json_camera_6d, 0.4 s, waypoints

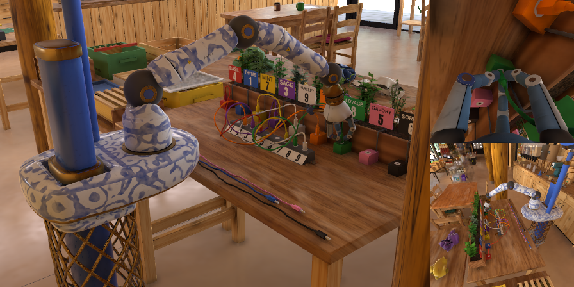R 437 -20 1665, 28 80 53, 77 -52 38, 6, tips 0 -12 143, 8 6 144, -8 7 145. Base. Camera 1505, -4 -92 -38
{"arm": {"position": [0.437, -0.020, 1.665], "rotation": [-0.576, -0.298, 0.761, 0.767, -0.521, 0.376], "gripper": 0.006, "thumb": [0.000, -0.012, 0.143], "index": [0.008, 0.006, 0.144], "middle": [-0.008, 0.007, 0.145]}, "base": [0.000, 0.000, 0.000]}

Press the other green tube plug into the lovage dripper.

{"arm": {"position": [0.439, -0.024, 1.663], "rotation": [-0.577, -0.300, 0.760, 0.770, -0.510, 0.383], "gripper": 0.036, "thumb": [0.000, 0.014, 0.124], "index": [-0.028, -0.016, 0.108], "middle": [0.027, -0.016, 0.108]}, "base": [0.000, 0.000, 0.000]}
